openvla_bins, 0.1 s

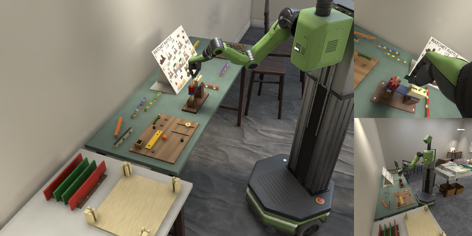R 94 -238 1845, -6 80 60, -85 -35 39, 0, tips 16 42 125, 17 54 126, 7 45 63, -10 43 56. Base. Camera 1131, -5 -79 -61

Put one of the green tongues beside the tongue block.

128 132 130 128 128 128 0 128 128 128 128 128 128 128 128 128 128 128 128 128 128 128
